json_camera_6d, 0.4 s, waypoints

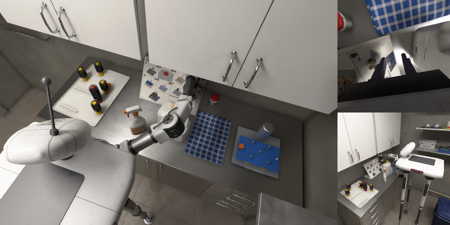R 133 -79 1209, 0 65 76, -37 71 -60, 42. Base. Camera 1124, 3 -53 -85
{"arm": {"position": [0.133, -0.079, 1.209], "rotation": [0.928, 0.282, -0.243, -0.372, 0.709, -0.599], "gripper": 0.042}, "base": [0.000, 0.000, 0.000]}

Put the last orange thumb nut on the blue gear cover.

{"arm": {"position": [0.133, -0.079, 1.208], "rotation": [0.928, 0.282, -0.243, -0.372, 0.709, -0.599], "gripper": 0.042}, "base": [-0.007, 0.073, 0.028]}
